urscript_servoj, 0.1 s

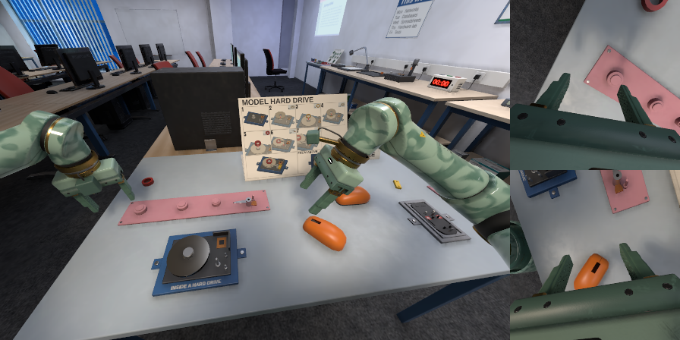R joints 70 59 -36 121 -124 117 -61, 477 -232 118, 10 40 -91, 97 -23 1, 75. L joints 108 42 -88 80 -126 107 17, 635 275 74, 9 -1 -100, 23 -97 3, 76. Torso joints 184. Base. Camera 223 -22 429, 77 -20 -61, -26 -97 0
servoj([1.2238, 1.0287, -0.6261, 2.1073, -2.1680, 2.0379, -1.0660]) # right
rq_move(81) # right
servoj([1.8794, 0.7318, -1.5446, 1.3876, -2.2058, 1.8744, 0.2900]) # left
rq_move(80) # left
set_torso([0.184])
set_base([0.000, 0.000, 0.0000])

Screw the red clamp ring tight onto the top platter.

servoj([1.2234, 1.0287, -0.6257, 2.1066, -2.1669, 2.0377, -1.0668]) # right
servoj([1.8895, 0.6384, -1.5840, 1.0955, -2.1814, 1.9069, 0.1699]) # left
